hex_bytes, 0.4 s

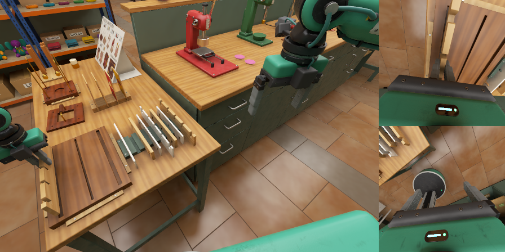R 210 263 326, 0 100 0, 98 0 22, 110. L -481 489 306, 7 100 0, 82 -6 57, 12. Base. Camera 570, 0 72 70, 100 0 0

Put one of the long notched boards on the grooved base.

8008008008008008000008047F4867800800800FFF800800800
